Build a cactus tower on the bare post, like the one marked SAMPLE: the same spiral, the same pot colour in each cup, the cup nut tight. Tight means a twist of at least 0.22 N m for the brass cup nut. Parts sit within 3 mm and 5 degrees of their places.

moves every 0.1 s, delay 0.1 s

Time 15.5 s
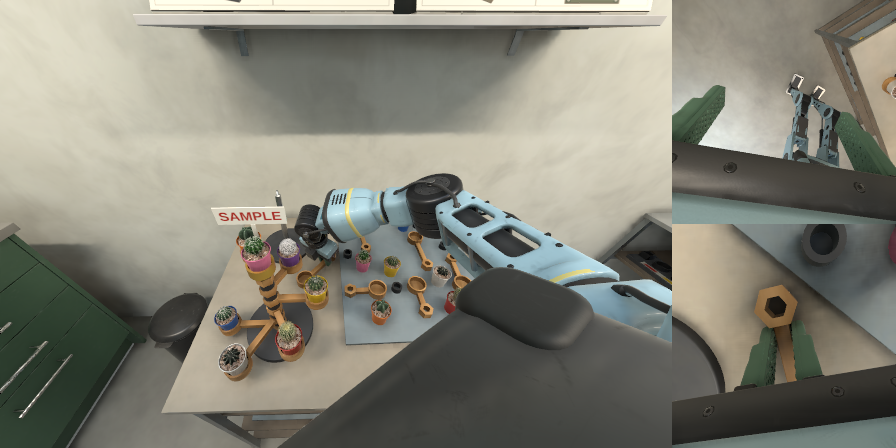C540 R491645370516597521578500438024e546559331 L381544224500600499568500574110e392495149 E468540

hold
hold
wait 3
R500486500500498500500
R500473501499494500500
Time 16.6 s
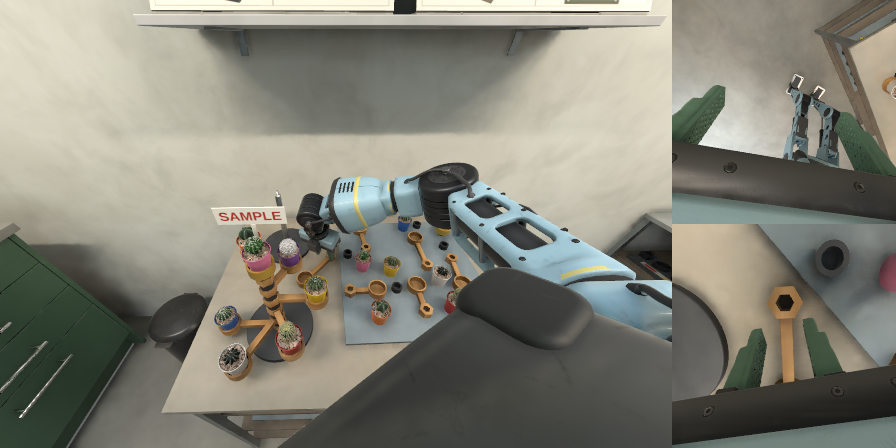C540 R491636370510597522591500458038e552554333 L381544224500600499568500574110e392495149 E468540

R498495500497463501500e513493501
R498495500497463500500
R498493500497463500500
R499495499497463499500
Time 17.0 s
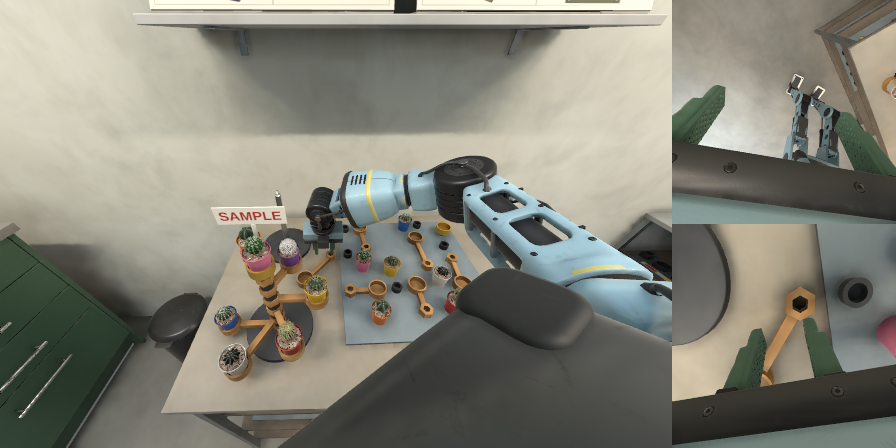C540 R490633370498598519599500511038e558551333 L381544224500600500568500574110e393495149 E468540

R500495499498463499500
R500495499498463499503
R500495499498463498500
R499495499498463497500
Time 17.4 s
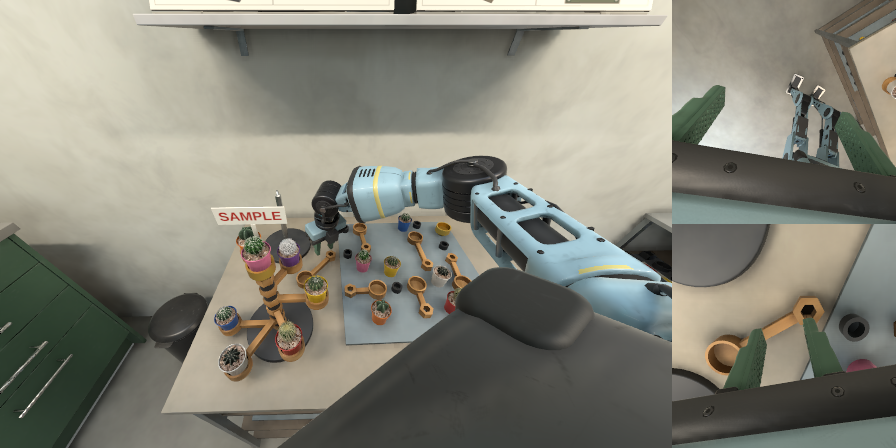C540 R490630370490599511574500567041e561551333 L381544224500600499568500574110e392495149 E468540

R500495499498463497500
R500495499498463498500
R501495499499463498500
R501494499500463497500e494495501
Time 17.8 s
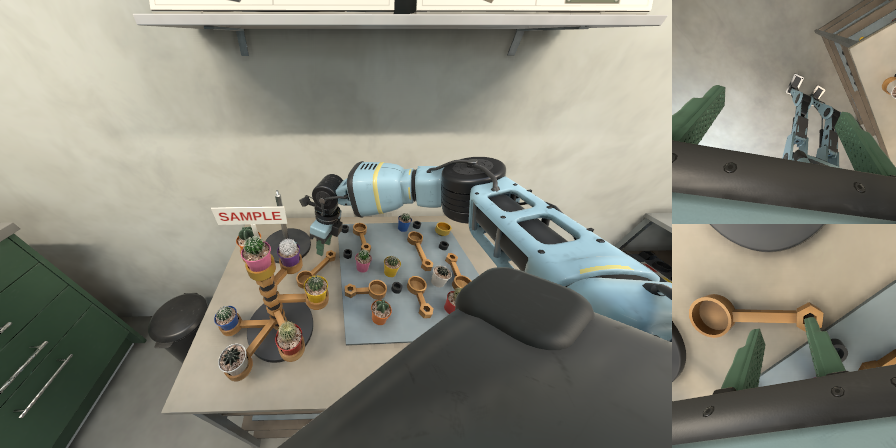C540 R490628369490599503535500594041e560552333 L381544224500600499568500574110e393495149 E468540

R501494500500463497500
R501494500501463497500
R501495500501463497500
R501495500501464497500
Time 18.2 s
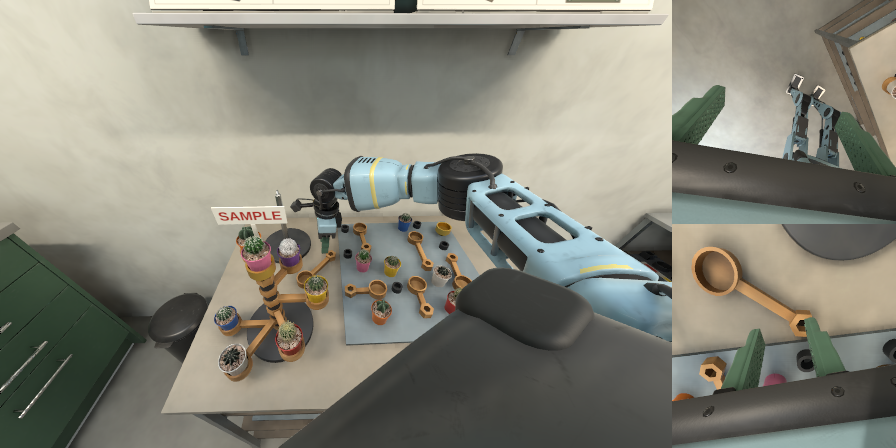C540 R490626369494600499481500598041e558550333 L381544224500600499568500574110e393495148 E468540

R501495501502465497500
R501495501502466498500
R501495501501472498500
R501497501501480499500
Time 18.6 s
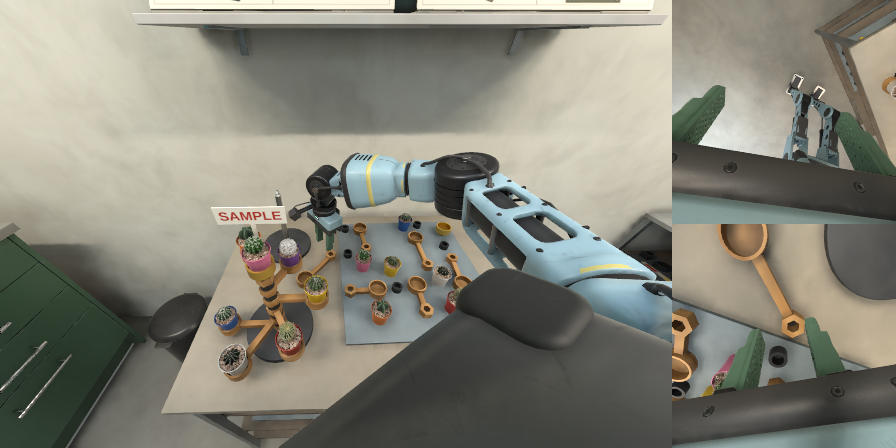C540 R491623369499600499430500572041e556549333 L381544224500600499568500574110e393495148 E468540

R500498500501490499500
hold
R500500500
R500501500500500500500
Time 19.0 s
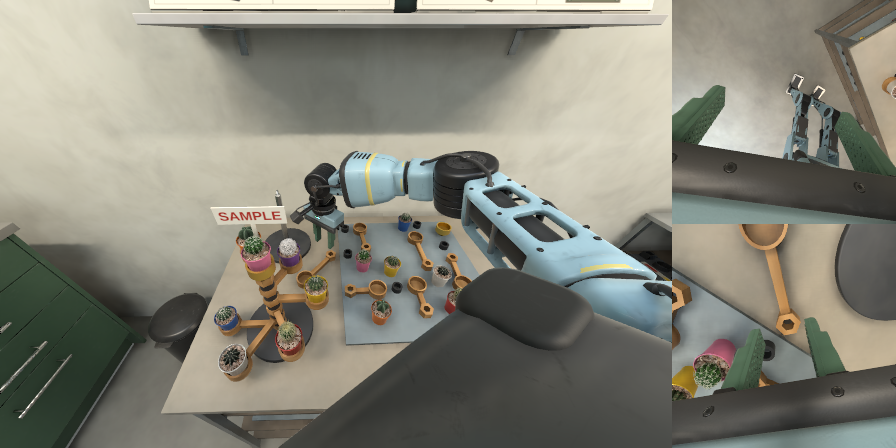C540 R491622369500600500421500562041e556549333 L381544224500600499568500574110e393495148 E468540

R500503500
R500514500
R500527500
R500538500
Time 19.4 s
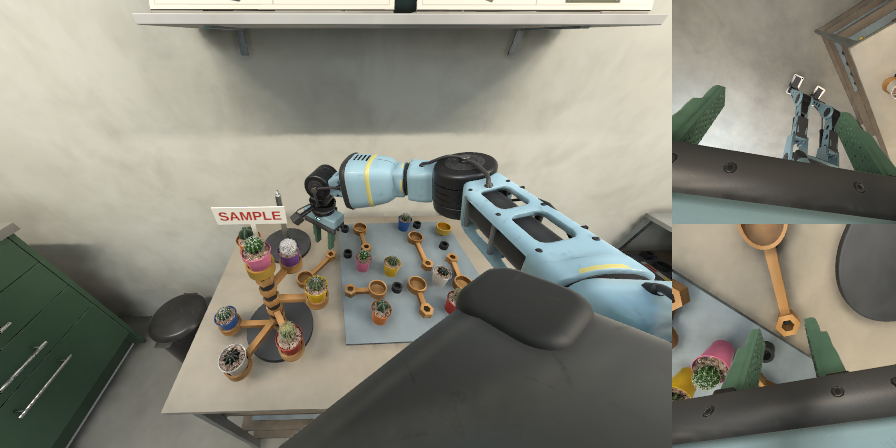C540 R491625370500600500421500562041e555550333 L381544224500600499568500574110e393495149 E468540

R500542500
R501537500e492516497
R500528500
R500515500
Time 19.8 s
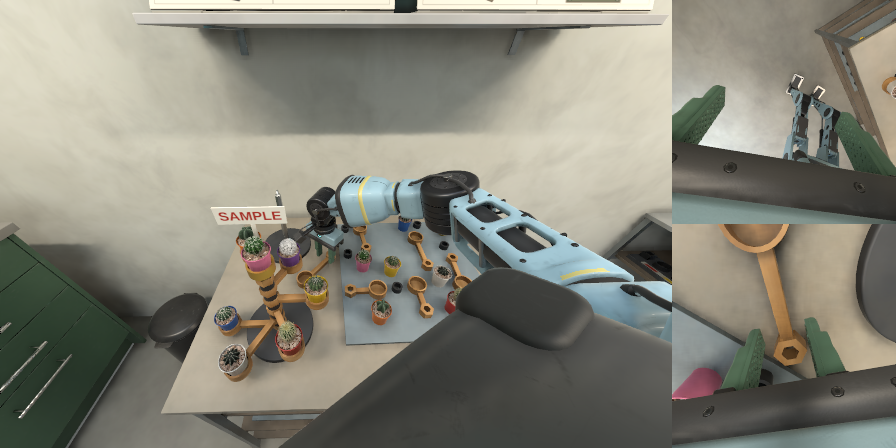C540 R491643370500600500421500562041e551559332 L381544224500600499568500574110e393495148 E468540

R500506500
hold
R500500500500500500460
hold
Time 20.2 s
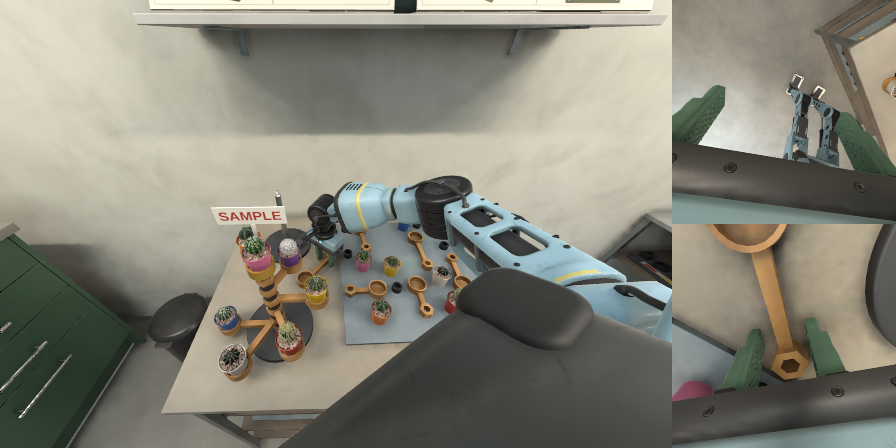C540 R491645370500600500421500562041e550560331 L381544224500600499568500574110e393495148 E468540

hold
hold
hold
hold
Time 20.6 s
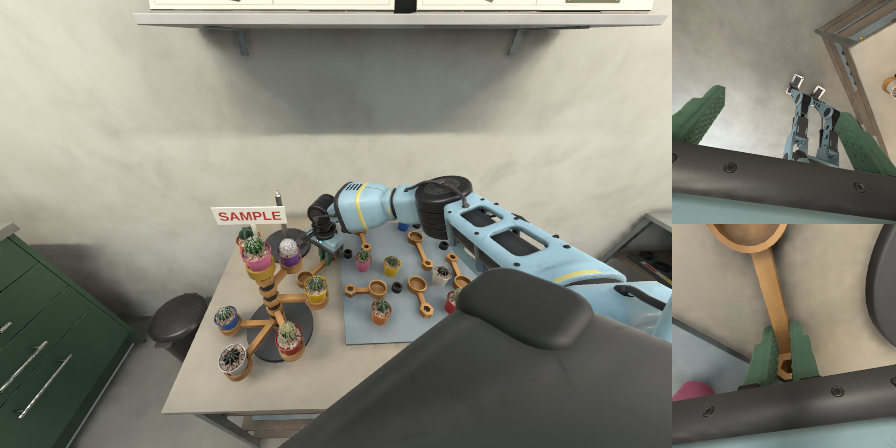C540 R491645370500600500421500562013e550560331 L381544224500600499568500574110e393495148 E468540

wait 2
R498488499500501501500
R494477498500504501500
R481479493500513500500
R468490488499522499500
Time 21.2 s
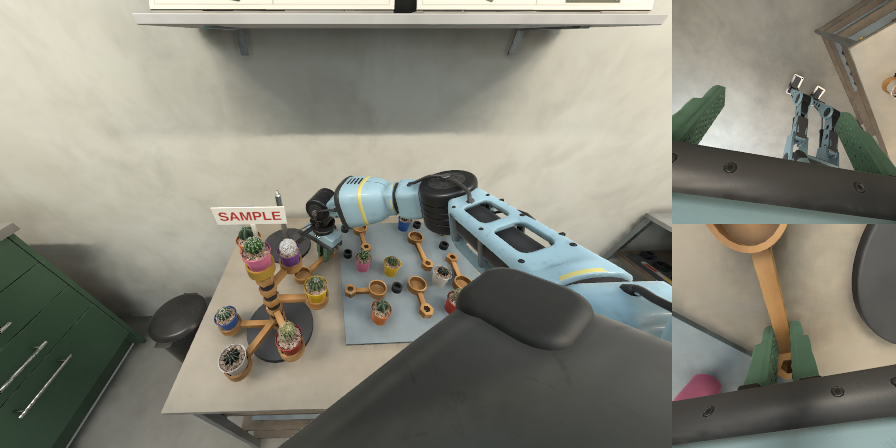C540 R489639369499600500425499566013e551558332 L381544224500600499568500574110e392495148 E468540

R466497488500522499500
R475499491500517500500
R487500495500510501500
hold
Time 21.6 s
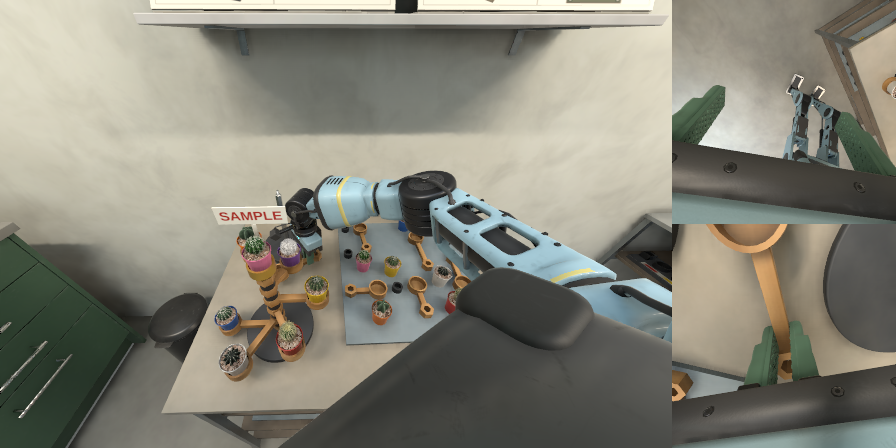C540 R477638364500600500446500584013e542557331 L381544224500600499568500574110e393495149 E468540

hold
hold
R500509500
R501518500
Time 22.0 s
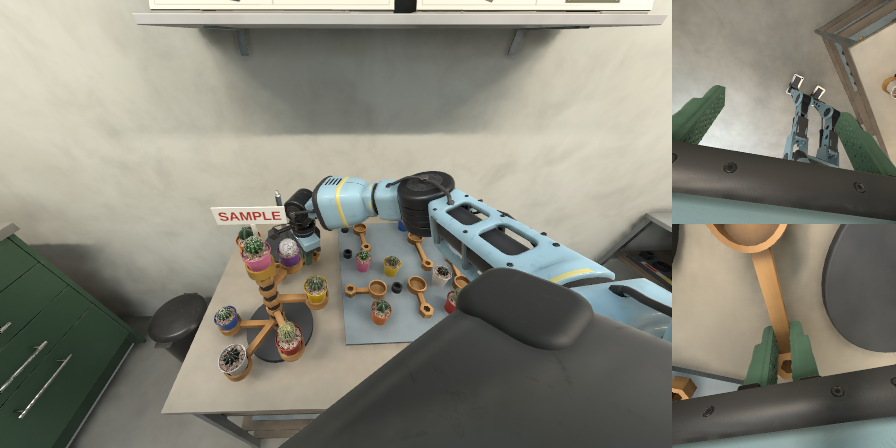C540 R476639364499600500447500585013e541558330 L381544224500600499568500574110e393495149 E468540

R501520500
R500514501
R500508500
hold
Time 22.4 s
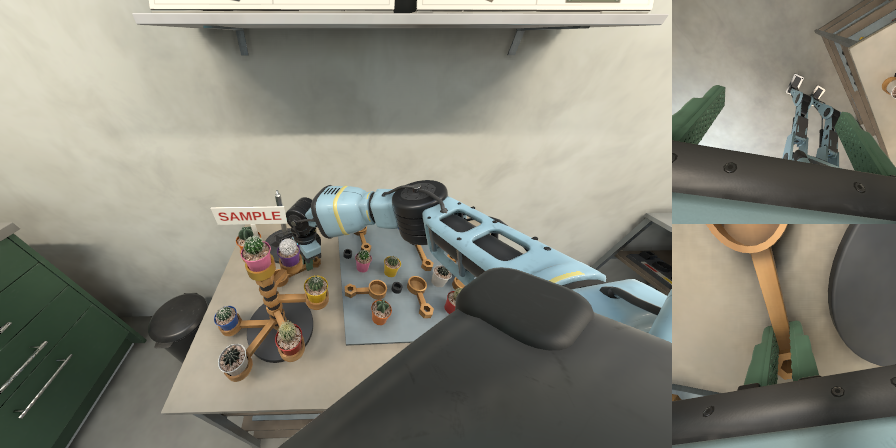C540 R476645364499600500447500585013e539562329 L381544224500600499568500574110e393495148 E468540

R500501500
R500501500500500499500
hold
hold
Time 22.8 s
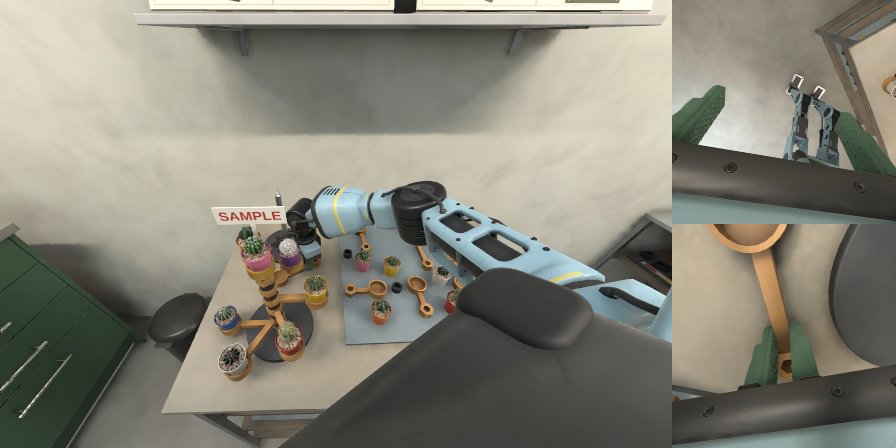C540 R476645365500600500447500585013e539562329 L381544224500600499568500574110e392495149 E468540

R500501500500500499525
hold
hold
hold
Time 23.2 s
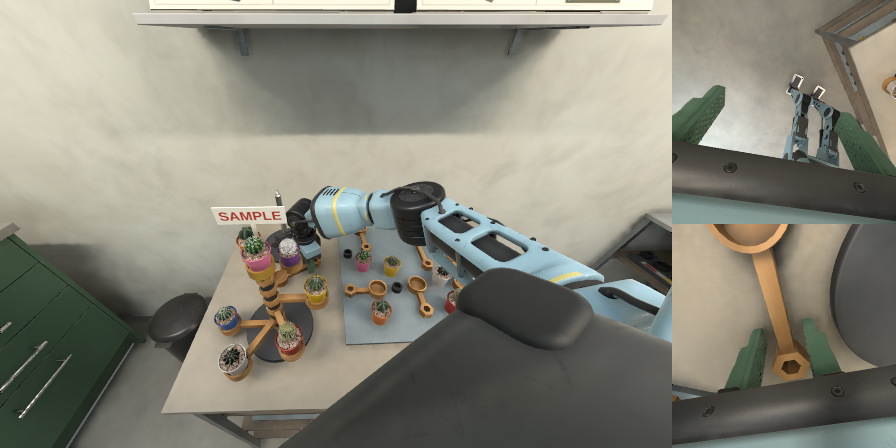C540 R477646364500600499447501585038e538562329 L381544224500600499568500574110e393495149 E468540

hold
hold
R501485500500500501500
R503471500498502504503
R510468502494509513500
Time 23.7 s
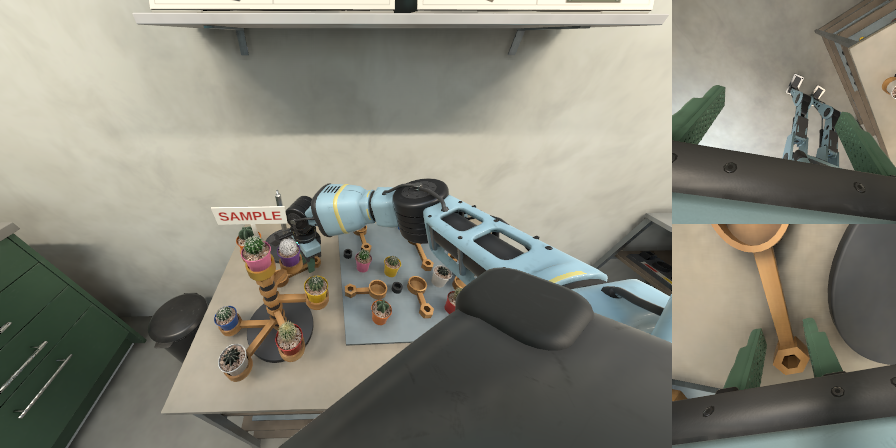C540 R477639365498600499448500585041e542559331 L381544224500600499568500574110e393495148 E468540

R518474502489516522500
R523476504487519528500
R523477505488520530505e571504494
R522479505491520531500
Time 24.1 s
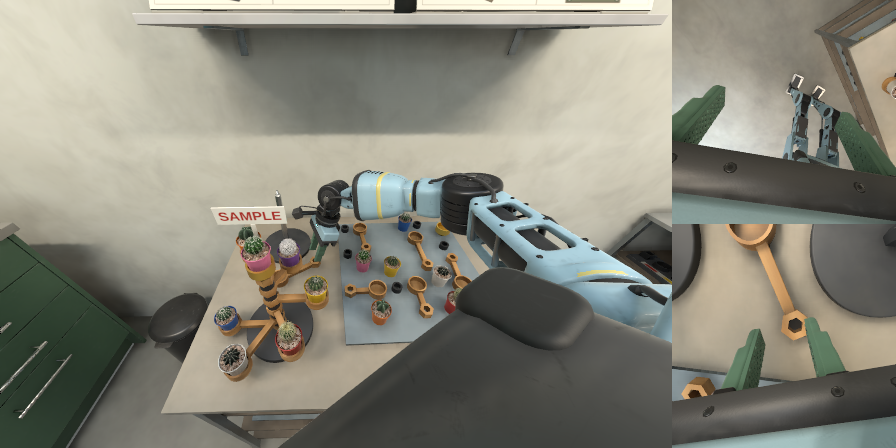C540 R485629366460591489472500596046e569559331 L381544224500600499568500574110e392495148 E468540

R520479506493519530500
R518482506496515524500
R514487506498511518500
R507493503499506510500
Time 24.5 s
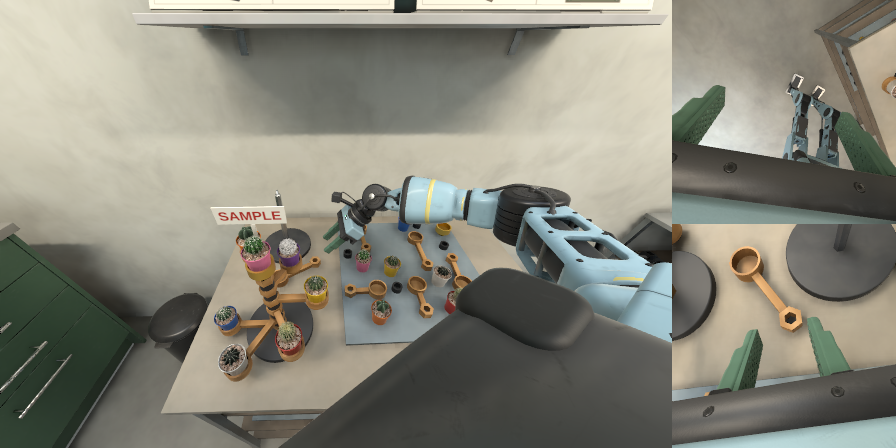C540 R493621368429570496495500600046e590562325 L381543224500600500568500574110e392495148 E468540

hold
hold
R500501500500500500500
R499502500
